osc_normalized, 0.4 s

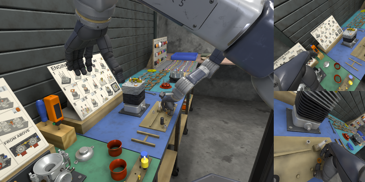R 406 -43 -4, 0 0 -100, 71 -71 0, 14, tips 18 26 107, 17 67 108, 7 43 74, -10 40 66, -22 39 60. L 461 438 356, -6 -17 -98, -94 34 0, 96, tips 15 23 117, 21 -117 118, 4 -117 119, -13 -117 115, -28 -115 94. Base. Camera 231 735 457, 39 -84 -37, -91 -41 -4

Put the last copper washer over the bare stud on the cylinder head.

[0.000, 0.000, 0.000, 0.000, 0.000, 0.000, 0.85, 0.000, 0.031, 0.000, 0.003, -0.039, 0.000, 0.000, 0.000, 0.000, 0.000, 0.000, 0.000, 0.000, 0.000, 0.000, 0.000, 0.000, 0.000, 0.000, 0.000, 0.000, -1.00, 0.000, 0.000, 0.000, 0.000, 0.000, 0.000, 0.000, 0.000, 0.000, 0.000, 0.000, 0.000, 0.000, 0.000, 0.000, 0.000, 0.000, 0.000]
